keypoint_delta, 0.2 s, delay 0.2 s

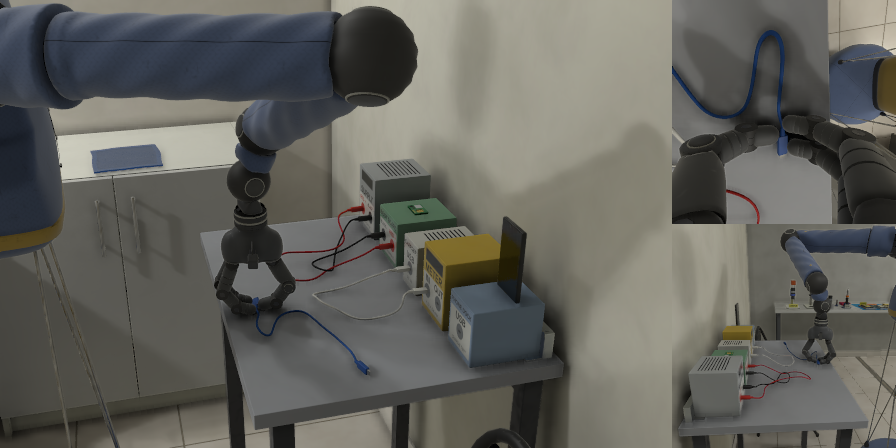R -155 775 1340, 0 100 3, -100 0 -6, 6, tips 0 -18 159, 15 7 161, -15 15 160. Camera 778, 0 41 91, 100 0 0

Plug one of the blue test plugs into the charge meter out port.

R501502500494499500506499501t500505498i500498498m500497499
